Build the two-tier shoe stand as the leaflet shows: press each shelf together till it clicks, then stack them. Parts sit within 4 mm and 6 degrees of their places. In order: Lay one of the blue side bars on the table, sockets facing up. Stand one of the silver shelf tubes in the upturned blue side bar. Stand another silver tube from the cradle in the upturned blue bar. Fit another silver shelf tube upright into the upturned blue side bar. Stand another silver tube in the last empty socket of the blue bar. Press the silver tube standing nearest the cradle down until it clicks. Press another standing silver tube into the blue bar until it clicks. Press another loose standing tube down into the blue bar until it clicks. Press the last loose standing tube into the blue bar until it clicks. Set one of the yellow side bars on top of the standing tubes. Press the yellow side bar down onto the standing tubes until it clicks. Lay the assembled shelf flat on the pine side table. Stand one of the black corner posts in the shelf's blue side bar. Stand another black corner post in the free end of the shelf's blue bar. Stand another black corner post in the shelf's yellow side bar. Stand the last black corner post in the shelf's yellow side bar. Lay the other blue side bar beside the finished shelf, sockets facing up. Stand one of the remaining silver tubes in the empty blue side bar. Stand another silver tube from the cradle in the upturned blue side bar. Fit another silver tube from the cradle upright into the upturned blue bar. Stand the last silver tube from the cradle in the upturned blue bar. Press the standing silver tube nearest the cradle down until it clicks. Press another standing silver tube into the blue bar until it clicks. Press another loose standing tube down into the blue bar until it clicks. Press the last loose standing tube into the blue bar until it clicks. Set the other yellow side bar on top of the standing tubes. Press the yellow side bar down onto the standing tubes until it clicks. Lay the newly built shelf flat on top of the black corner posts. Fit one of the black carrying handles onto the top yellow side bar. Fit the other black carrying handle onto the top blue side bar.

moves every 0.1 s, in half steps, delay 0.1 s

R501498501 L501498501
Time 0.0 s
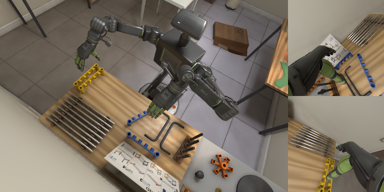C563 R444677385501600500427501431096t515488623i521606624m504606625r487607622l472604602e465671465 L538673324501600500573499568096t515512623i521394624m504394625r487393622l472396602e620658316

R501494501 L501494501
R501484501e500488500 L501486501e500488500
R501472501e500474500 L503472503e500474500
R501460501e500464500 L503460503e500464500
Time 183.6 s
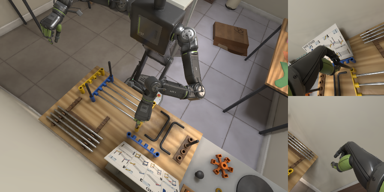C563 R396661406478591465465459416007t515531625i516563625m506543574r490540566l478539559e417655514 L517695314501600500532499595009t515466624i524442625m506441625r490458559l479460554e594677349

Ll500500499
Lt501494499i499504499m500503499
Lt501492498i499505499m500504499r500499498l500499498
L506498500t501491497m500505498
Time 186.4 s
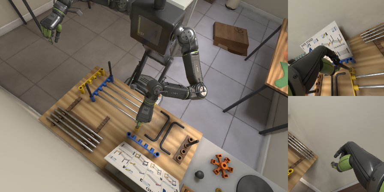C563 R396661406478591465465459416007t515531625i516563625m506543574r490540566l478539559e417656514 L518703314497600498532503595009t515465624i524442626m506441625r490457558l479461554e599681352

hold
L504502502
hold
hold
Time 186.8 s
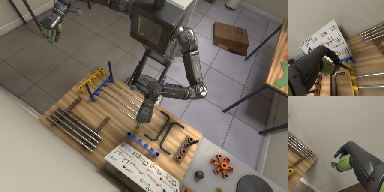C563 R396661406478591465465459416007t515531625i516563625m506543574r490540566l478539559e417656514 L518705314497600497532504595008t515465624i524442626m506441625r490457558l479461554e600682353

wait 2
L501500501
hold
Lt501495499i499503499m500502499l500501501
Lt500498500i500501500m500501500l500501500
Lt500501500i500499500m500499500l500499500
Lt500503500i500497500m500497500l500499500
Lt500505500i500495500m500495500
Lt500509500i500489499m500490500r500502503l500500502
Lt500506500i500492499m500493500r500502504l500500504
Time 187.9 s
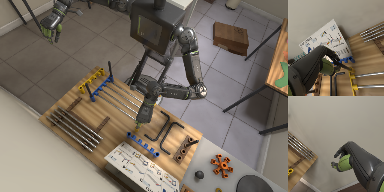C563 R396661406478591465465459416007t515531625i516563625m506543574r490540566l478539559e417656514 L518706314497600498532503595015t514469624i524439626m506438625r490457558l479461554e600682353

Li500496500r500500504
L503494500r500500503l500500503
L503478500
L508460500500502500500r500500502l501500502
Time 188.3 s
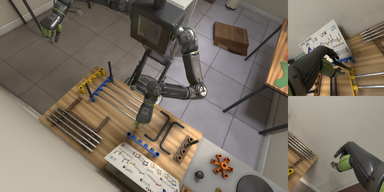C563 R396661406478591465465459416007t515531625i516563625m506543574r490540566l478539559e417656514 L518705314497600497532503595028t514474624i524431626m506431625r490459563l478461558e600682353

L526456495500508500500r500500502
L549464487500516500500
L574480480500526497500r500501501
L594492472500534497500r500501501
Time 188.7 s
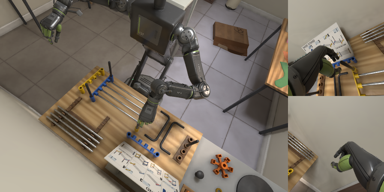C563 R396661406478591465465459416007t515531625i516563625m506543574r490540566l478539559e417656514 L523698313497600498538503592028t514475624i524432626m506431625r490459565l479461560e604678352

L603498469500538500500e605452539
L603498469500538500500
L601498471500538497500
L600498469500538497500
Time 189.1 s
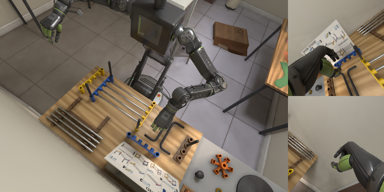C563 R397660406477591465465459416007t515531625i516563625m506543574r490540566l478539559e417655514 L544697307498600499562502579028t514475624i524432626m506431625r490460566l479461560e626668360

L600496469501538499500
L601496471500538500500
L600498472499538499500
L600502472500538497500
